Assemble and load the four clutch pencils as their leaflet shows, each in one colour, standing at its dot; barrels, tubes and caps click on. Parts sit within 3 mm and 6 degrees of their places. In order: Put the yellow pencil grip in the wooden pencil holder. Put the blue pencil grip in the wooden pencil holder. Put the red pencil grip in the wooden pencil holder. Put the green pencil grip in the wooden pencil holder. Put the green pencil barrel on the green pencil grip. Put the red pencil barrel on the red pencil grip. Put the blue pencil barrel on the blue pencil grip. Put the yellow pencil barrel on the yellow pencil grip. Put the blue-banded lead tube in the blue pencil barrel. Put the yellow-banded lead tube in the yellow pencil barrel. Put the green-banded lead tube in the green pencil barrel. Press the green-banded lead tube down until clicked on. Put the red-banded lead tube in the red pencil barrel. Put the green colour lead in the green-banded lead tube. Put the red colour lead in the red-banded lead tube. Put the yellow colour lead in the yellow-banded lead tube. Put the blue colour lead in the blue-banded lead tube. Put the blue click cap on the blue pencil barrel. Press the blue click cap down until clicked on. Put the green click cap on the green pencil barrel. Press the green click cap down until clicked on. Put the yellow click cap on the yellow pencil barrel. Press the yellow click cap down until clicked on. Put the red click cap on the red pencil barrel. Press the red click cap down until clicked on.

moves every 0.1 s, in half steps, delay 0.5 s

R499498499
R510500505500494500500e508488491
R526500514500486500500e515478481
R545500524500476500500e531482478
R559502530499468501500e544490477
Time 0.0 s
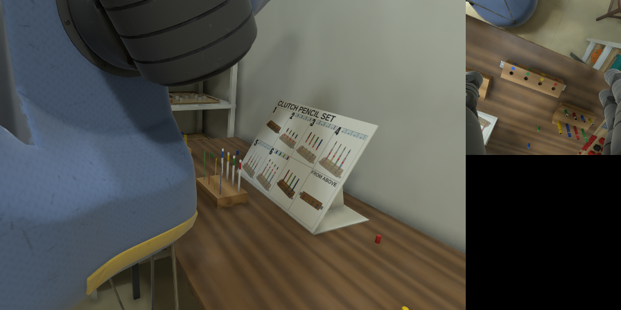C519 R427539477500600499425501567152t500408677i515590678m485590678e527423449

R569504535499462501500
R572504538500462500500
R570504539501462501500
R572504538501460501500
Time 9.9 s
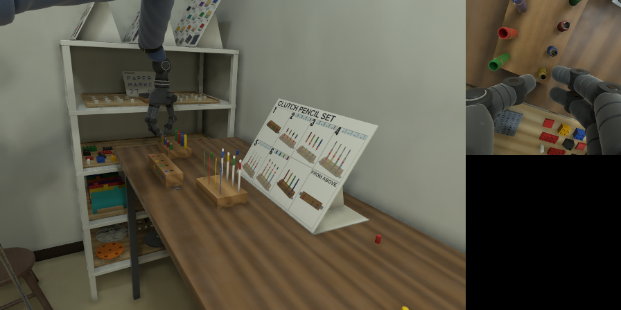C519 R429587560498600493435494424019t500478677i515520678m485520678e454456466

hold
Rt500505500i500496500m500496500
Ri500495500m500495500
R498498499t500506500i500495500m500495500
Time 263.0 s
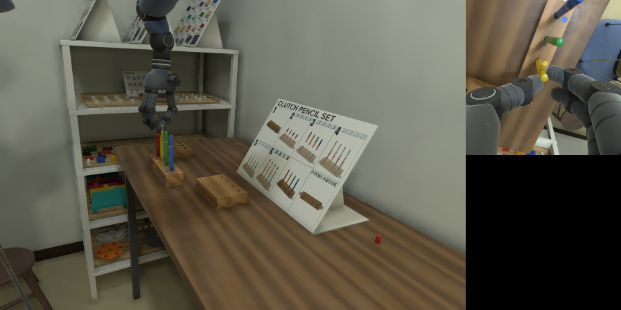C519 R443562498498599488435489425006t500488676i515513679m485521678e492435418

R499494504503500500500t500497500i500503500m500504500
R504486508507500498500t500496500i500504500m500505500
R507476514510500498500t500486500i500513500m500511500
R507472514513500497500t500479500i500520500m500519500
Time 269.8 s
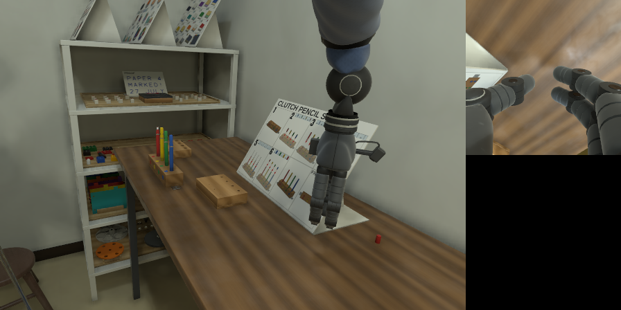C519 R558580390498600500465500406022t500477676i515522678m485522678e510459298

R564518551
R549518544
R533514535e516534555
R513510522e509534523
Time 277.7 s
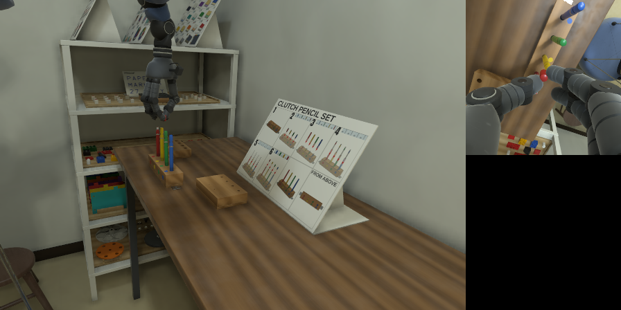C519 R442553502499600494436494423007t500488677i515513679m485522678e492433417

hold
hold
R497498500
hold
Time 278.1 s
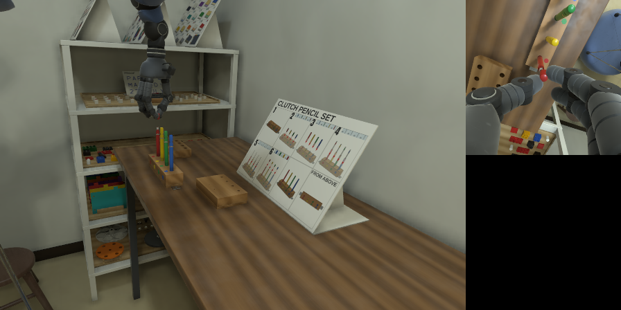C519 R436555508499600494435494424007t500488677i515513679m485522678e488434424

R497500500
R497512500501500498500
R496526502503500497500
R496526502
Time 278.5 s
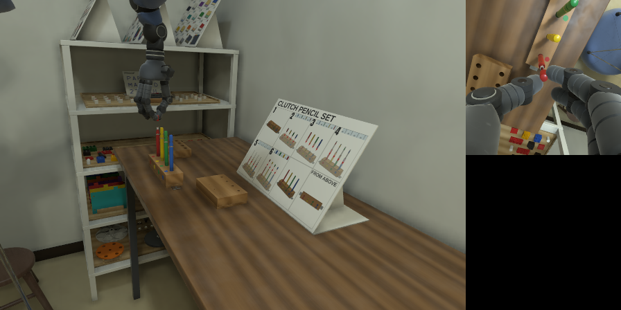C519 R436556509499600494435495424007t500488677i515513679m485522678e488434424

R496518502
R497512500
R496510499
hold
hold
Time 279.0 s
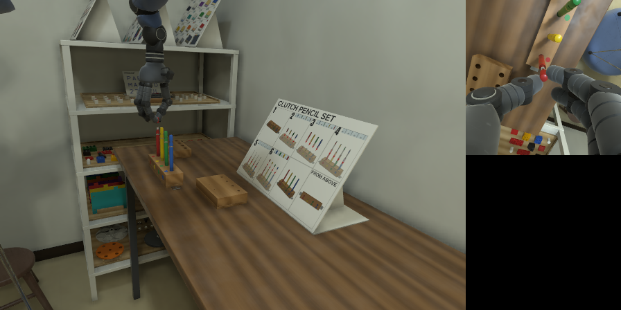C519 R436560509500600495435496424007t500488677i515513679m485522678e489437425

hold
R497500500t500500499i500500499
R497502500t500499500i500499500
R497504500t500499500i500501500m500502500
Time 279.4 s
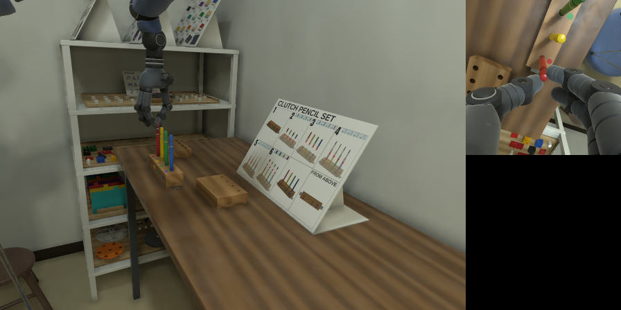C519 R436562509500600495435496424007t500488677i515513679m485522678e489439425

Rt500498500i500502500m500503500
R500494506501502498500t500496500i500504500m500505500
R505484509503502500500t500488500i500510500m500508500
R507476514506500500500t500482500i500516500m500515500
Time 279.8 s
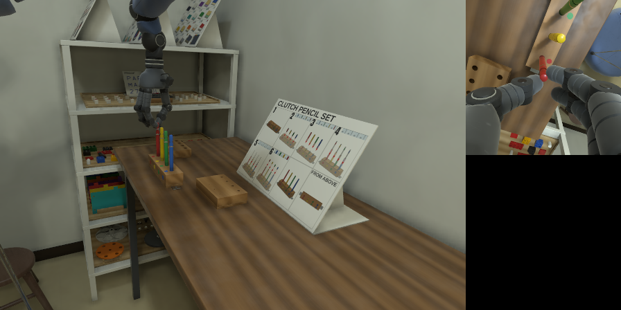C519 R436563509500600495435496424008t500487677i515513679m485522678e489439425

R508472515t500477499i500522499m500521500
R510472516506500500500t500477499i500523499m500523500
R508476515m500514500
R505488507503500500500m500505500
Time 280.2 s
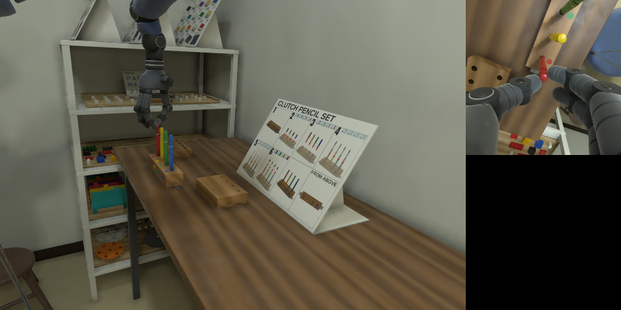C519 R437562510500600496435497424018t500482677i515518679m485527678e489439425

R500500503t500497500m500498500
Rm500495500
hold
hold
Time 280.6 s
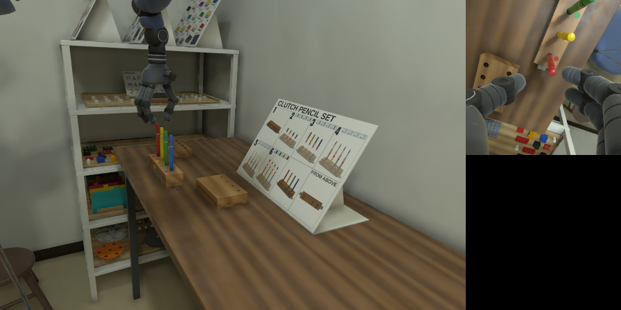C519 R439558513500600499435500424064t500458676i515540678m485548678e490436423

hold
R504498511e496498505
R510498522
R512500526
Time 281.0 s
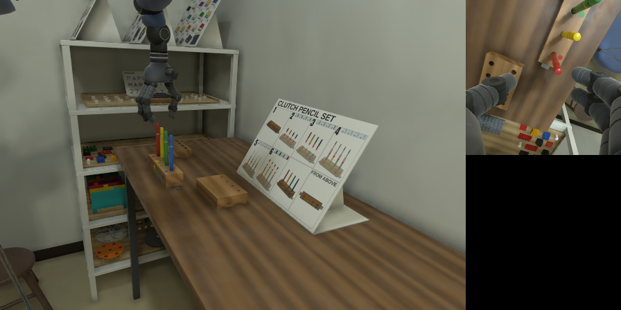C519 R439557513500600500435500424071t500453676i515545678m485548678e490437423

R511502525
R506506515
R500508506
R497508497
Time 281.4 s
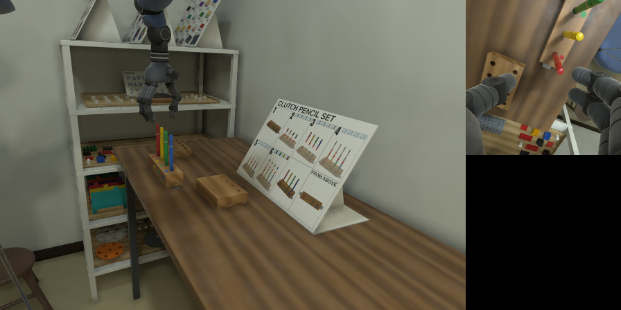C519 R441557515500600500435500424070t500453676i515546678m485546678e489436424

R495506496
R495508496
R494510498i500501501
R496510499
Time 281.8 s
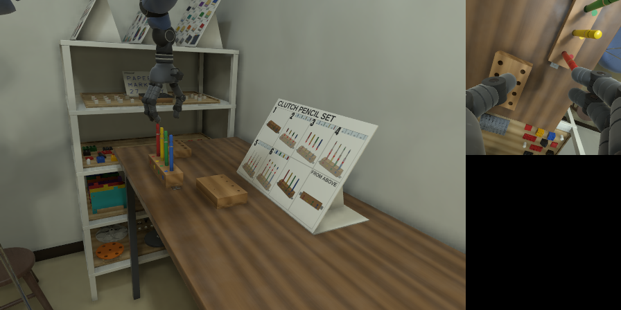C519 R443559519500600500435500424070t500453676i515545678m485546678e488437426

hold
Ri500502502
Ri500503502
hold
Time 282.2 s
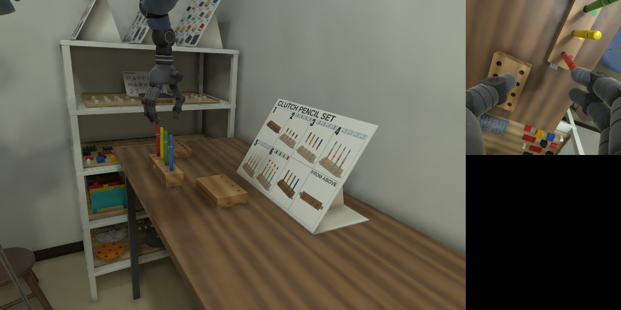C519 R442559518500600499435499424070t500453676i515544677m485546678e488438426

R498502499i500503502
R498494499
R497488497
R496480499
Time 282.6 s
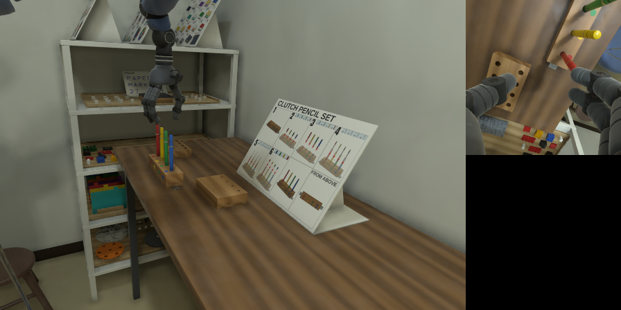C519 R442559518499600499435499424070t500453676i515545677m485546678e488438426

R496466499i500498499
R496454499
R498442490
R501440477e500462469
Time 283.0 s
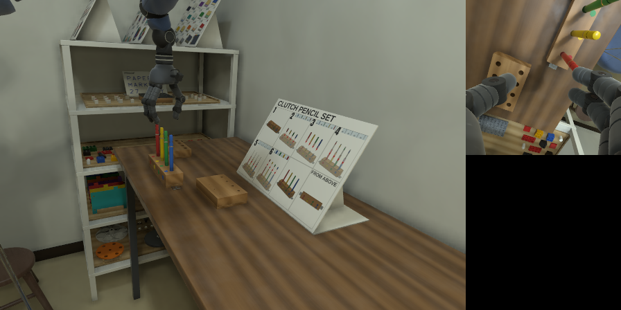C519 R442558518500600500435499424072t500453676i515548679m485546678e488437426

R504450454
R509466437e513460441
R510478425e511452434
R509480424e514462433
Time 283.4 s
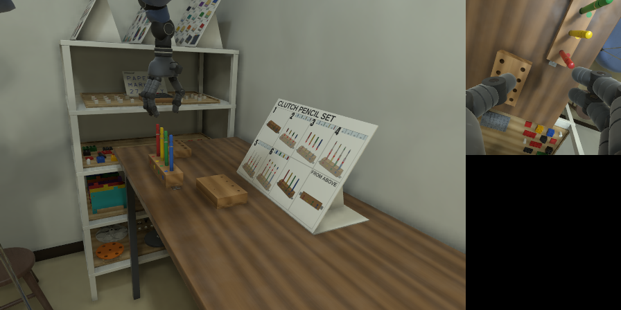C519 R442550517500600500435500424070t500453676i515546678m485546678e488432423

R508482425e523482436
R509486430e524492437
R508486444
R503490459
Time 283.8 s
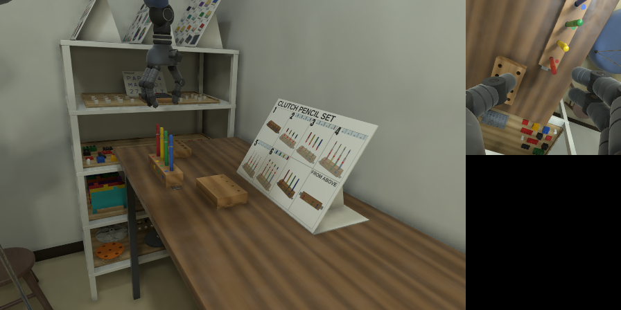C519 R445542505500600501435501424070t500453676i515546678m485546678e490423411

R500496479
R497502495
hold
hold
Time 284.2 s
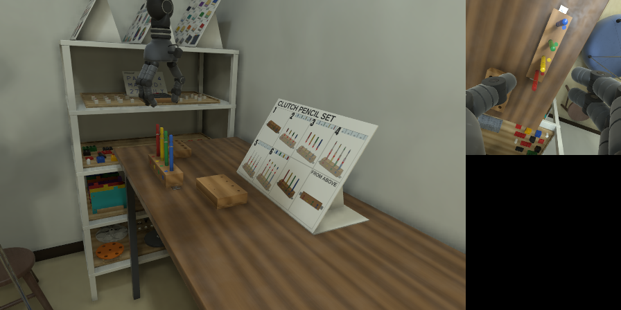C519 R447539491500600501435501424070t500453676i515546678m485546678e494419397

R498498499
hold
R497498500
hold
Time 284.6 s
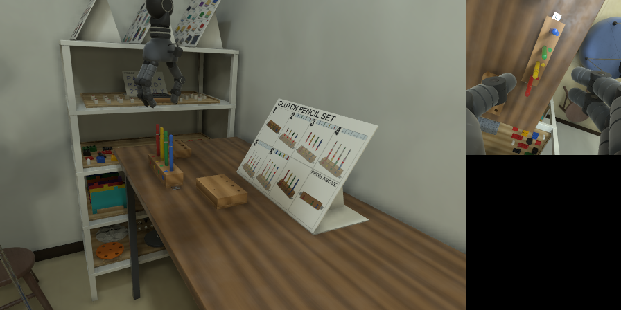C519 R447540488500600500435500424070t500453676i515546678m485546678e495419395

hold
R496498502
hold
hold
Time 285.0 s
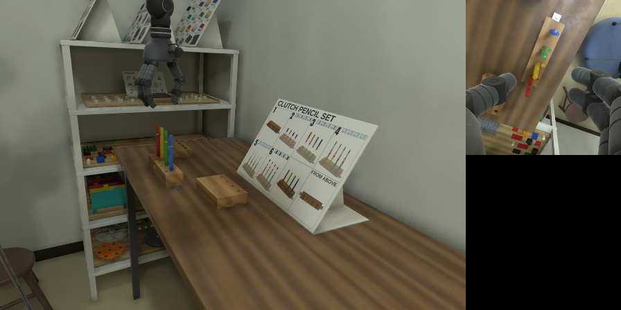C519 R447540488500600500435500424070t500453676i515546678m485546678e495419395

hold
hold
hold
hold
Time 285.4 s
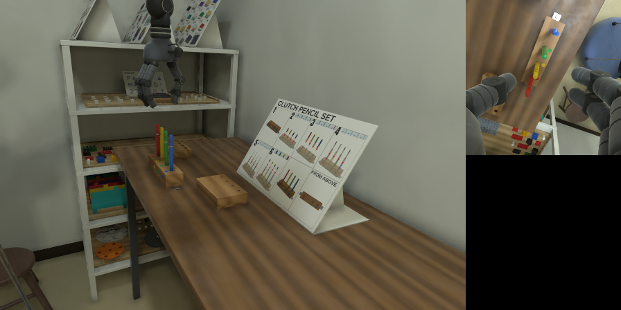C519 R447540488500600500435500424070t500453676i515546678m485546678e495419396

hold
hold
hold
hold
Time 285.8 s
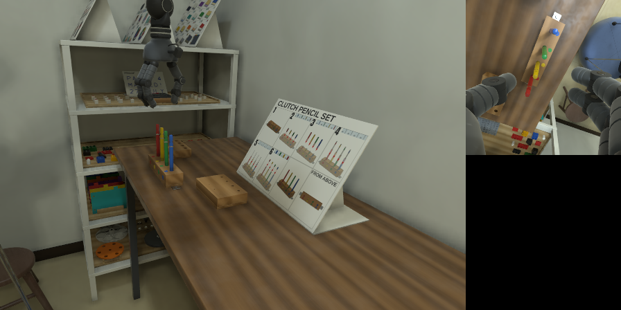C519 R447540488500600500435500424070t500453676i515546678m485546678e495419396

done
